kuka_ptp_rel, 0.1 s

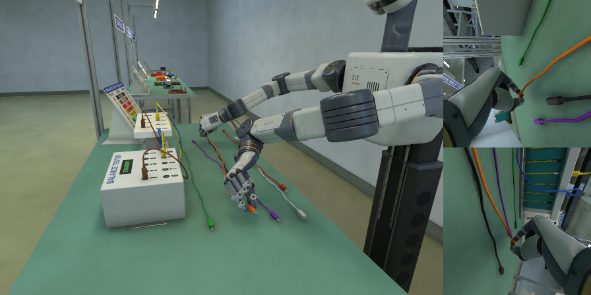R joints 46 77 -65 107 13 -58 25, 558 -520 44, 20 -74 -65, 97 26 0, 1, tips 15 36 124, 17 57 125, 6 45 63, -10 43 56, -22 42 51. L joints 86 13 -109 88 48 -112 76, 560 155 43, -21 69 -69, -96 -30 0, 0, tips 15 -37 125, 16 -59 126, 7 -45 64, -10 -42 57, -22 -41 52. Torso joints 687. Camera 781 760 421, -22 -92 -33, -97 24 0

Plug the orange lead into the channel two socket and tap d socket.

R: PTP_REL {A1 1.08, A2 0.14, A3 2.34, A4 -0.03, A5 4.95, A6 -0.99, A7 -0.68}
R: GRIP(0.0)
L: PTP_REL {A1 2.52, A2 0.72, A3 -0.21, A4 1.15, A5 2.34, A6 1.30, A7 3.84}
L: GRIP(0.6)
SET_torso({t1 3.3})
